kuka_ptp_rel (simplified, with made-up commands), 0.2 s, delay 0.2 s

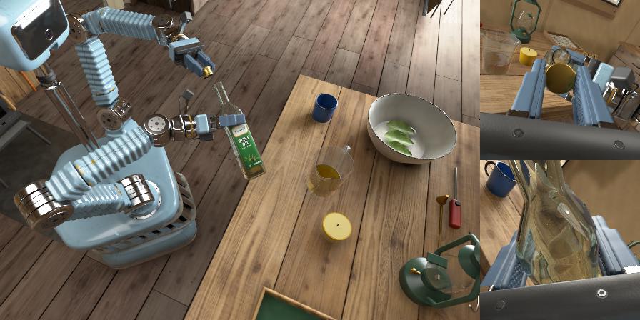R joints -10 -33 12 129 -91 27 -153, 427 -249 226, 99 -11 -9, 1 -61 80, 66. L joints -29 -4 9 104 69 35 107, 386 -94 302, 29 -96 -2, -94 -29 19, 32. Torso joints 252. Camera 209 -764 869, 23 50 -84, 93 -37 3

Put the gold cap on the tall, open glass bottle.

R: PTP_REL {A1 0.02, A2 0.12, A3 0.14, A4 -0.08, A5 -0.02, A6 0.10, A7 0.09}
R: GRIP(55.8)
L: GRIP(0.0)
